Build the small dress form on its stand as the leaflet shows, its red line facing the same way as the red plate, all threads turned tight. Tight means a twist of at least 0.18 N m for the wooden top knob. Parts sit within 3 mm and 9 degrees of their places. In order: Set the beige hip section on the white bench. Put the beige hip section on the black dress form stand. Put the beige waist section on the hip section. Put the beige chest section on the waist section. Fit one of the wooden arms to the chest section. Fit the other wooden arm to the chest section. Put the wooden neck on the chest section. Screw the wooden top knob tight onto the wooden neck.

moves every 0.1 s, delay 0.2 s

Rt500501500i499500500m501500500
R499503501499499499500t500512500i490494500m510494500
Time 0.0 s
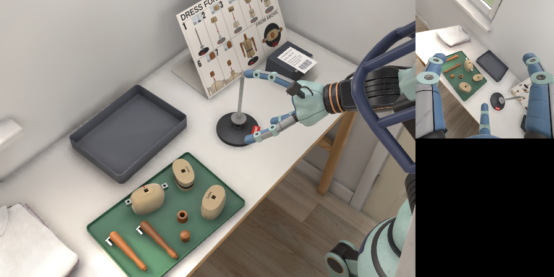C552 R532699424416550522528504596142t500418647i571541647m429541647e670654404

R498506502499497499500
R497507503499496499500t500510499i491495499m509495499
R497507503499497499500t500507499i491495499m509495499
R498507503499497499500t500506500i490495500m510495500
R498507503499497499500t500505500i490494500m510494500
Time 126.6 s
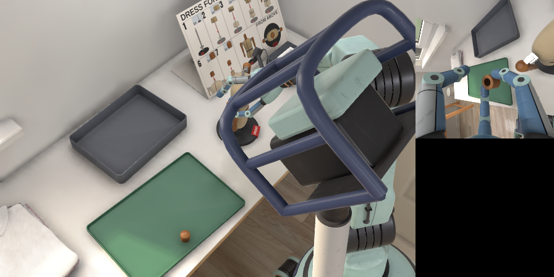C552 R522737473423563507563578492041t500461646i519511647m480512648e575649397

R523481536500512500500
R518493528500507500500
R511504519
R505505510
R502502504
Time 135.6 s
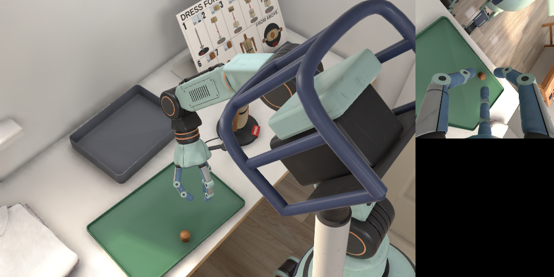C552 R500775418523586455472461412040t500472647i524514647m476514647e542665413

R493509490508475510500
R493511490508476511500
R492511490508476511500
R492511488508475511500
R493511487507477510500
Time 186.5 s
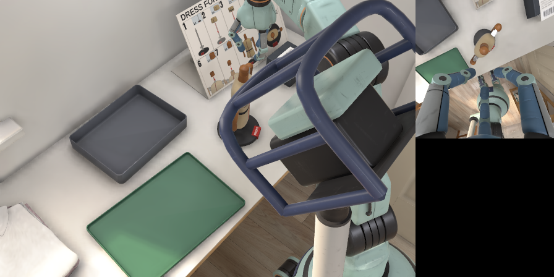C552 R533714491500600500599500484039t500473647i524514647m476514647e567654412

done
